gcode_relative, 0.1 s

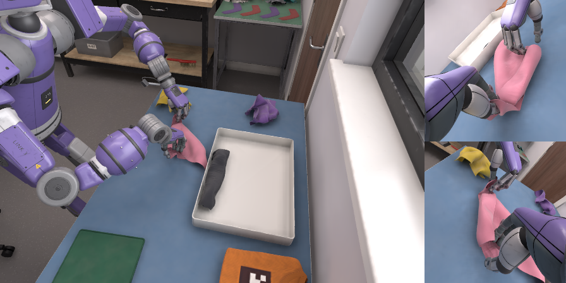R 435 63 25, 0 -2 -100, 25 97 -2, 31, tips 15 24 124, 21 70 125, 4 70 125, -12 71 122. L 399 244 37, 0 0 -100, -90 43 0, 0, tips 12 -47 123, 22 -51 126, 1 -51 125, -12 -47 122. Base. Camera 725 -596 762, -15 71 -69, 97 23 3

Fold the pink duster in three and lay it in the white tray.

T1 G91 G1 X-0.1 Y-1.0 Z0.0 A0.0 B0.0 C0.0 S37.1
T1 M100 (thumb) 0.0 -2.0 0.0
T1 M100 (index) 0.0 3.2 0.0
T1 M100 (middle) 0.0 2.0 0.0
T1 M100 (ring) 0.0 2.0 0.0
T2 G91 G1 X0.0 Y0.0 Z0.0 A0.0 B0.0 C0.0 S0.5
